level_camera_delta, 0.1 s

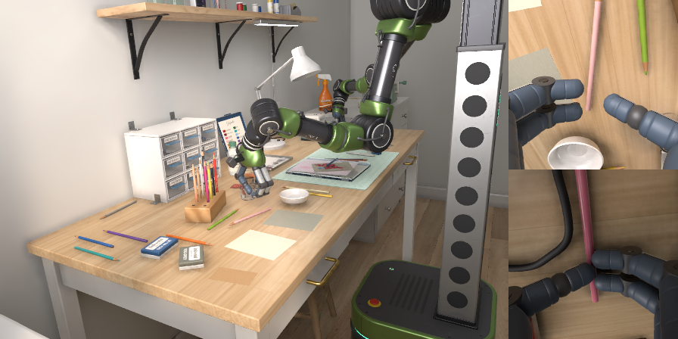R 424 445 2116, 4 100 7, 51 -9 86, 0, tips 0 -7 129, 12 8 131, -12 8 131. L -26 387 1060, 0 100 0, -65 0 76, 17, tips 0 18 129, 12 -16 130, -12 -16 130. Base. Camera 1188, -2 28 96, 100 6 0

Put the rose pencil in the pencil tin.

R500500500500500500501t500513491i500488493m500488493 L500500500500500500501t500500499i500501499m500501499 B500500500
